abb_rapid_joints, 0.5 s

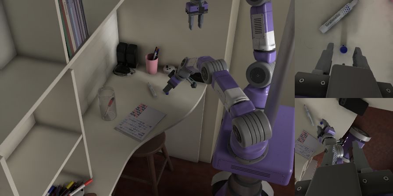R joints 17 8 -7 88 -18 76 33, 380 -420 1140, 0 0 -100, -80 -59 0, 37. L joints -55 96 -12 47 -36 33 66, 483 -328 797, 50 -13 -86, -25 -97 0, 44. Torso joints 237. Camera 51 1211 2122, 25 -71 -66, -95 -32 -2
T_ROB_R: MoveAbsJ [16.8,8.1,-6.8,88.2,-17.9,76.4,33.2], vmax, fine, tool0;
T_ROB_R: g_MoveTo 36.5;
T_ROB_L: MoveAbsJ [-54.8,96.1,-12.1,47.3,-35.6,33.5,66.3], vmax, fine, tool0;
T_ROB_L: g_MoveTo 44.0;
Set_torso [237.3];

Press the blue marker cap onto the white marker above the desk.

T_ROB_L: MoveAbsJ [-53.0,100.2,-11.4,40.8,-35.3,35.0,64.3], vmax, fine, tool0;
T_ROB_L: g_MoveTo 4.0;
